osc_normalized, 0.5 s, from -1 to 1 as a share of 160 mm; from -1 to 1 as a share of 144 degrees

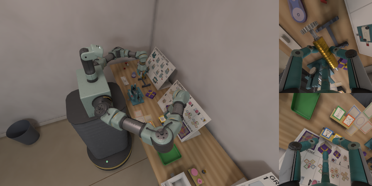R 462 -338 221, 0 0 -100, 0 100 0, 44, tips 0 -30 146, 26 15 147, -26 15 147. L 502 265 117, 0 0 -100, 100 -1 0, 34, tips 0 22 147, 22 -15 145, -22 -15 146. Base. Camera 40 -667 1008, 29 60 -75, 92 -39 4

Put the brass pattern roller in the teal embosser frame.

[0.000, -0.002, -0.001, 0.000, 0.000, 0.000, 0.38, 0.000, 0.000, 0.000, 0.000, 0.000, 0.000, 0.000, 0.000, 0.000, -0.001, -0.001, 0.024, 0.000, 0.000, 0.000, 0.74, 0.000, 0.000, 0.000, 0.000, 0.000, 0.000, 0.000, 0.000, 0.000, 0.000, 0.000, 0.000]
